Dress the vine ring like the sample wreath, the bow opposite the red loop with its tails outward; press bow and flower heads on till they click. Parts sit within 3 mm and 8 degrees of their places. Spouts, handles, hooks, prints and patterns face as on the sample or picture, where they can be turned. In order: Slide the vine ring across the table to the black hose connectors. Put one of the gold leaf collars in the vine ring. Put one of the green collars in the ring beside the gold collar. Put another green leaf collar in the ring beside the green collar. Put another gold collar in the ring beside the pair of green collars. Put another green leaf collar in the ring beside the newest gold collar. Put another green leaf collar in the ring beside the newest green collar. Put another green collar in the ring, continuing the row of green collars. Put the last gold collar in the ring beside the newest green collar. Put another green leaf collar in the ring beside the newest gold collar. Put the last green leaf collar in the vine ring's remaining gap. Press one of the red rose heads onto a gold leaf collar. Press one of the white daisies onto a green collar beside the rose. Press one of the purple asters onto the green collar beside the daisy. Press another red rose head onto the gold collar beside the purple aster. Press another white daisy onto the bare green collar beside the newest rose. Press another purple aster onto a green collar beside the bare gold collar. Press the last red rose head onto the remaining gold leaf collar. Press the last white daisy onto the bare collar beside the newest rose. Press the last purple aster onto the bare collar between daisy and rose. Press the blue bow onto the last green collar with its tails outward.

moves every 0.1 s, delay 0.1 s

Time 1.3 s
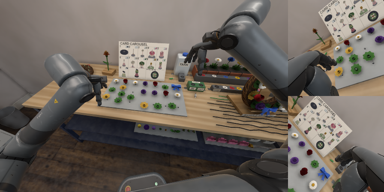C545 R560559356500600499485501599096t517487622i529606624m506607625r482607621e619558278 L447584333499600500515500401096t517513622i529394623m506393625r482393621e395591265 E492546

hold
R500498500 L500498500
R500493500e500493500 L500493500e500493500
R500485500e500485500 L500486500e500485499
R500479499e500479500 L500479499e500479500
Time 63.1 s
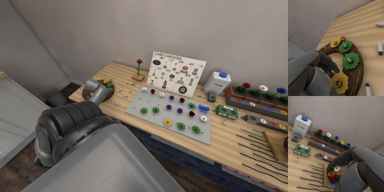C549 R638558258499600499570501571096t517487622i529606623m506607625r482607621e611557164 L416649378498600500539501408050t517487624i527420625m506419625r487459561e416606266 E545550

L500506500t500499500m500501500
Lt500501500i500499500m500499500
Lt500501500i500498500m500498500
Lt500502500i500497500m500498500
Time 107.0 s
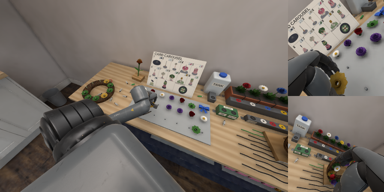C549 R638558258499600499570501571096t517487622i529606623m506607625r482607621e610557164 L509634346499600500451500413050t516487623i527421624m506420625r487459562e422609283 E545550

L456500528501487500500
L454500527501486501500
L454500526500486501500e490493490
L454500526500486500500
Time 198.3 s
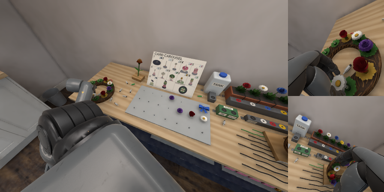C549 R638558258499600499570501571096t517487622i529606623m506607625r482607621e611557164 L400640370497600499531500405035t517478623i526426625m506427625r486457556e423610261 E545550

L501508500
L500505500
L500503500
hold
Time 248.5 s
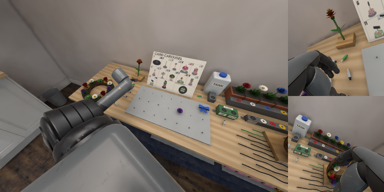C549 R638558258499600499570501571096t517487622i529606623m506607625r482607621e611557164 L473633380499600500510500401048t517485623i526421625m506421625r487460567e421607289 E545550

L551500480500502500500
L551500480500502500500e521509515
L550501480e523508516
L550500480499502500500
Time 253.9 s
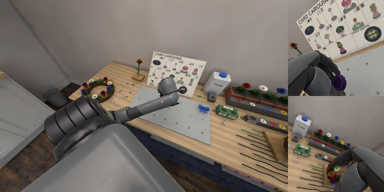C549 R638558258499600499570501571096t517487622i529606623m506607625r482607621e610557164 L530629360499600501498501400035t517479623i526427625m506428624r487458557e452615305 E545550

L451500523e464492490
L451500523500500501500
L451500523500501501500
L451500523
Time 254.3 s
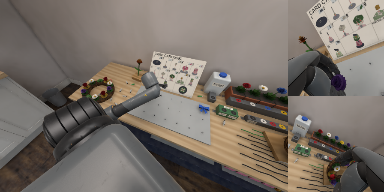C549 R638558258499600499570501571096t517487622i529606623m506607625r482607621e611557164 L508629370499600500497500400035t517479623i526427625m506428624r487458557e437612301 E545550

L451500523
L451500523500501500500
L451500523e477488490
L450500523e479488491
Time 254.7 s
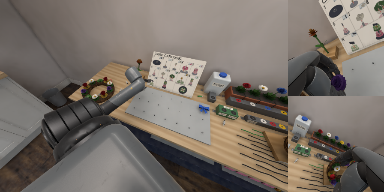C549 R638558258499600499570501571096t517487622i529606623m506607625r482607621e610557164 L487629380498600500495500400035t517479623i526427625m506428624r487458557e426608295 E545550

L451500523501500500500e482490493
L451500523
L452499522500501500500
L451500523
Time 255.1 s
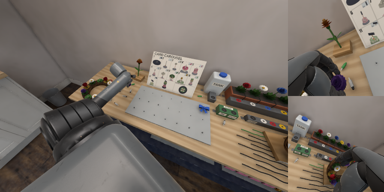C549 R638558258499600499570501571096t517487622i529606623m506607625r482607621e611557164 L465628390498600500495500400035t517479623i526427625m506428624r487458557e418603293 E545550

L451500523
L451500523501501501500i499509498m500505499r500499499
L451500523
L452500522
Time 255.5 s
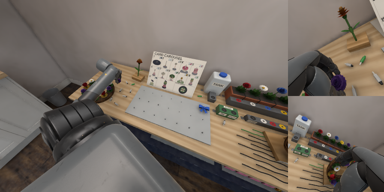C549 R638558258499600499570501571096t517487622i529606623m506607625r482607621e611557164 L444628400498600499493499400035t517479623i526427625m506428624r487458557e414599293 E545550

L452500523
L452499523
L451500523501501500500
L451501523
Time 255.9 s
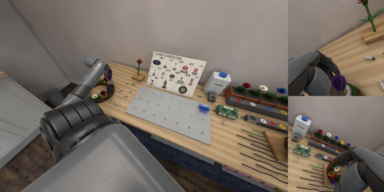C549 R638558258499600499570501571096t517487622i529606623m506607625r482607621e611557164 L422628410498600499493499400035t517479623i526427625m506428624r486457556e411594298 E545550

L452504523
L453507523
L458512520500500501500
L466516516500501501500
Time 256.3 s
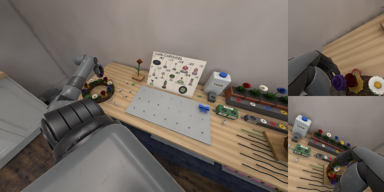C549 R638558258499600499570501571096t517487622i529606623m506607625r482607621e611557164 L401630420499600499492499400035t517479623i526427625m506428624r486457556e413587309 E545550

L477518511
L488516506
L496511502
L500505500
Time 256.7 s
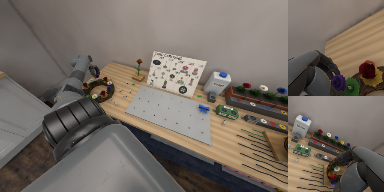C549 R638558258499600499570501571096t517487622i529606623m506607625r482607621e611557164 L390637425498600499490499400035t517479623i526427625m506428624r486457556e418582318 E545550

hold
L500500500
hold
Lt503484496
L502502500
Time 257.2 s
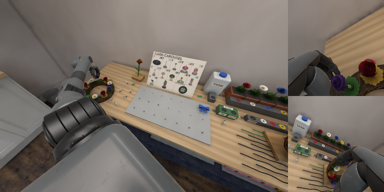C549 R638558258499600499570501571096t517487622i529606623m506607625r482607621e611557164 L390638425498600499491499400035t517479623i526427625m506428624r486457556e418583319 E545550

L505505499498499499500
L506508499497499499500
L505508500
L502508500499500500500
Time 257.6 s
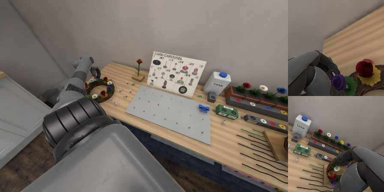C549 R638558258499600499570501571096t517487622i529606623m506607625r482607621e611557164 L392641425499600497491497400035t518478623i526426625m506428624r486457556e420583320 E545550

L500507500
L500504500
hold
hold
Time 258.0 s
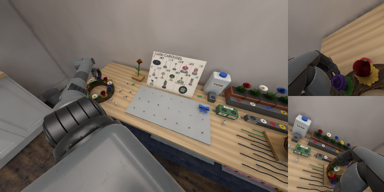C549 R638558258499600499570501571096t517487622i529606623m506607625r482607621e611557164 L392643425499600496491496400035t518478623i526426625m506428624r486457556e420583321 E545550

hold
L500503500t502477494i499514497m500510498r500500501
L500505499t503470490i499517496m500513496
L500507499t503469490i499518496m500513496
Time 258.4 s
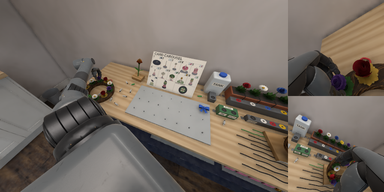C549 R638558258499600499570501571096t517487622i529606623m506607625r482607621e610557164 L392643425499600496491496400034t517478623i526427625m506428624r486457557e420584321 E545550

L499508500t503469490m500514496
L500509500
L500509500t504470490m500513496r500500499
L500508499t504471491i499516496m500512496
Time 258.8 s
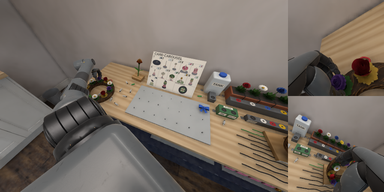C549 R638558258499600499570501571096t517487622i529606623m506607625r482607621e610557165 L392645425499600497491496400033t516478623i526427625m506428624r486457557e421584322 E545550

Lt504472492m500511497
L499508500t504474492i499515496
Lt504474493i499515497
Li499514497m500510497
